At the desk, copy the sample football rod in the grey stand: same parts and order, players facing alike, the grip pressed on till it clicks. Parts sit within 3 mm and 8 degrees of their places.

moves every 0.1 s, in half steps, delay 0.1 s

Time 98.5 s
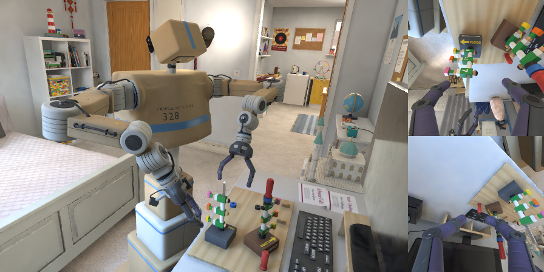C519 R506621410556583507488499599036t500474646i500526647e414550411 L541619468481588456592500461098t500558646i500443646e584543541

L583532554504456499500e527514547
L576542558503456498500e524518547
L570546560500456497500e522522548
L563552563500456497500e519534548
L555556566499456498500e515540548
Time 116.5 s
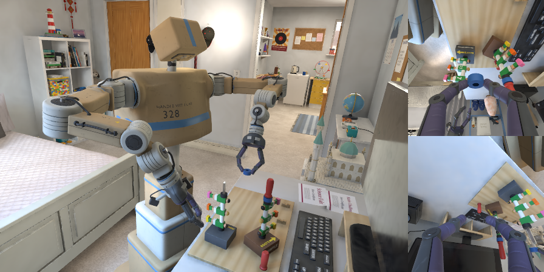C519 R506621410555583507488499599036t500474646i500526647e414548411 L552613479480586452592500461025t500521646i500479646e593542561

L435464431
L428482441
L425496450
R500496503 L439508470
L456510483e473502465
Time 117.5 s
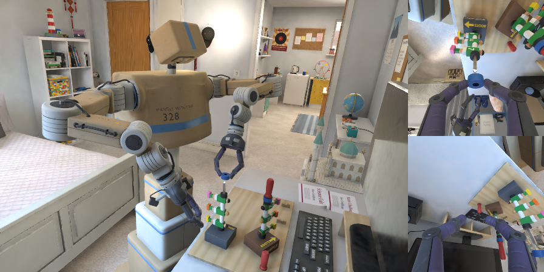C519 R506621410556583507488499599036t500474646i500526647e414550411 L530609460480586452592500461025t500521646i500479646e578537534

L499506506
L499514506
L499516506
L500516503
L500518503
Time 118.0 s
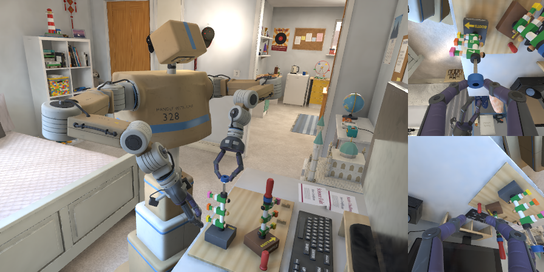C519 R506621410556583507488499599036t500474646i500526647e414550411 L530613461480586452592500461025t500521646i500479646e578539534

L500522503
L501534504
L502542503
L501540502
L501532502
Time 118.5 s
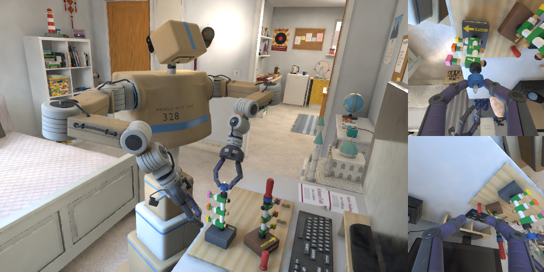C519 R506621410556583507488499599036t500474646i500526647e414550411 L530622460480586452592500461025t500521646i500479646e578545533

L501518504
hold
hold
L501496502
hold
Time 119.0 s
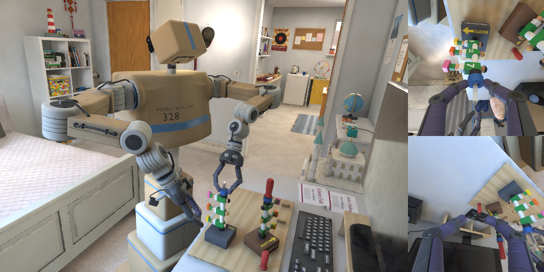C519 R506621410556583507488499599036t500474646i500526647e414550411 L530625461480586452592500461025t500521646i500479646e578549533

Rt500498500i500502500 Lt500494499i500508498
Lt500500499i500501500
Lt500502500i500498500
Lt500504500i500496500
Lt500506500i500494500
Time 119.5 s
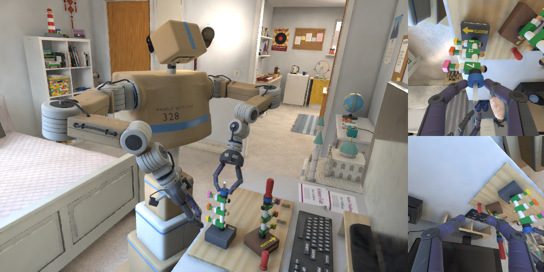C519 R506621410556583507488499599039t500472646i500528647e414550411 L530625460480586452592500461028t500523646i500477647e578549533

Lt500506500i500494500
Li500496500
hold
hold
hold
L501486509
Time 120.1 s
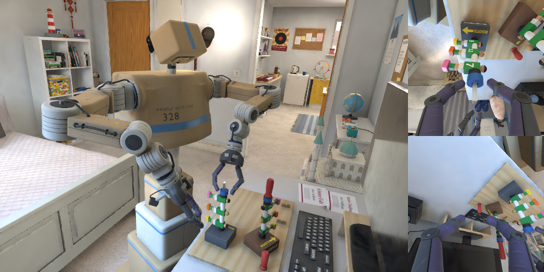C519 R506621410556583507488499599039t500472646i500528647e414550411 L530625460480586452592500461041t500529646i500471647e578549533

L504470516
L506454523
L510440527
L525438534500496500500
L546442541497492500500
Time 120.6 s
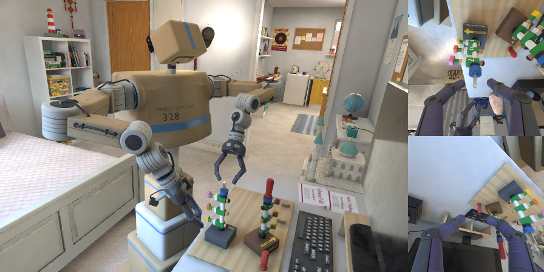C519 R506621410556583507488499599039t500472646i500528647e414550411 L532615465480585452592500462041t500529646i500471647e581543537

L566456544493486500500
L582472542491480501500e541494581
R512496506500502500500 L591488541490478503500e536506585
R531496512500504497500 L594498538487478502500e533516594
R555506522499506496500 L592508535487478502500
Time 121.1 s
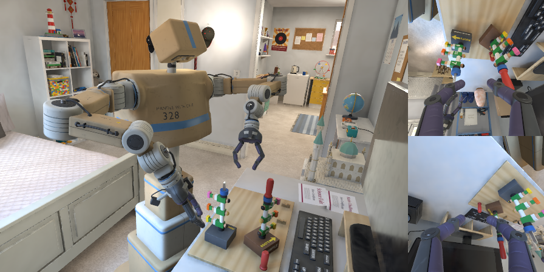C519 R508621411556583507489499599039t500472646i500528647e415549411 L553607475488581443597498477041t500529646i500471647e591539557

R577520526498510494500 L594516531485476503500
R590534529499514491500 L590528526485476503500
R592544532497514490500 L584540521484476502500
R591550531497514490500 L564546513487480502500
R587552529499512488500 L535546504490488503500
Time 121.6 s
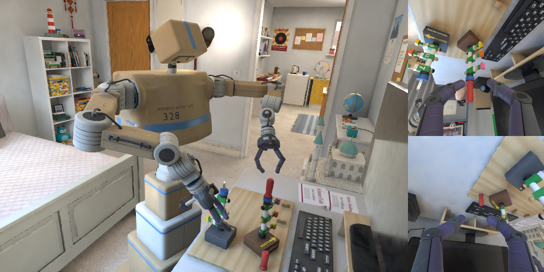C519 R530629417561579501498501600039t500472646i500528647e432556412 L577614481500573431600499499041t500529646i500471647e596549579

R587558529499512488500e582550535 L516538498493492500500
R582560525499512491500
R576564524499512491500 L498500501
R572568522499512488500
R559566517499510491500
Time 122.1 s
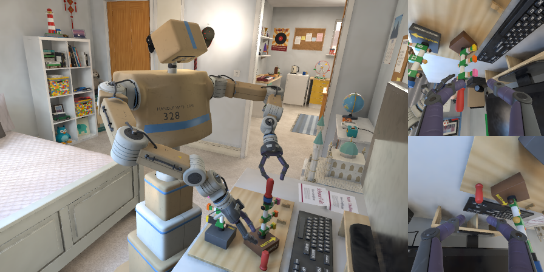C519 R554646424567574494509500600039t500472646i500528647e453570422 L581621481503570428600500504041t500529646i500471647e595555583

R539558509498508494500
R521540505
R506516501498502497500
hold
hold
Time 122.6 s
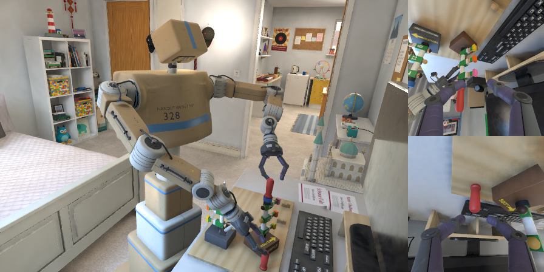C519 R562658426570571491513500599039t500472646i500528647e463580434 L581621481503570428600500504041t500529646i500471647e595555583

hold
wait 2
R494498499 L496498501
R493498497
hold
hold
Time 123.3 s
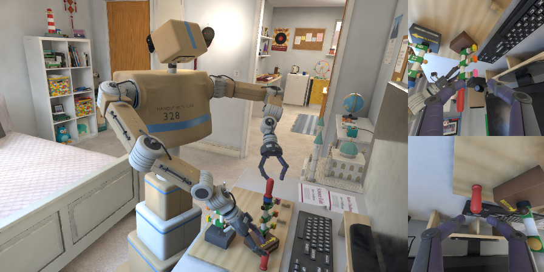C519 R562658425570571490513500599039t500472646i500528647e463580433 L581621481503570428600500504041t500529646i500471647e595556583

hold
R501510502
R506524501
R506532501 L497496500
R504532499502502499500
R502528499
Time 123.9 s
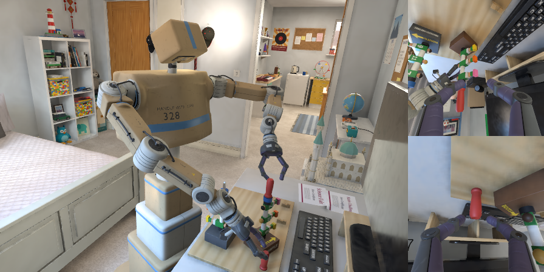C519 R563662425570571491513500599039t500472646i500528647e466583438 L581621481503570428600500504041t500529646i500471647e595555583

R502516499
R498506501
hold
hold
R494496502
Rt500505500i500495500
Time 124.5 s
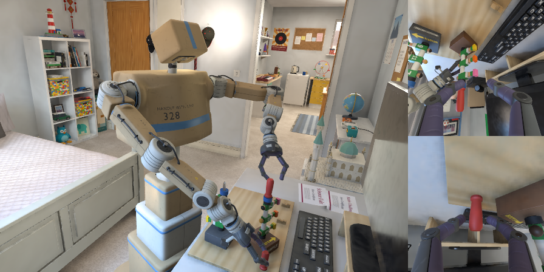C519 R565668425570571491514500599039t500472646i500528647e470586445 L581621481503570428600500504041t500529646i500471647e595555583

hold
Ri500495500
Rt500505500i500495500
Ri500495500
Rt500504500i500495500
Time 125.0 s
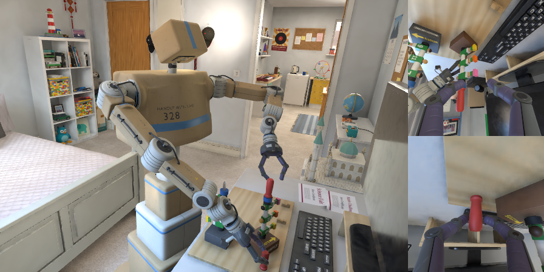C519 R565668425570571490514500599027t500478646i500522647e470586445 L581621481503570428600500504041t500529646i500471647e595555583

Rt500504500i500495500
Rt500502500i500494500
Rt500511496i500483493
Rt500522490i500468483
R496492501t500531483i500458472
R497472502
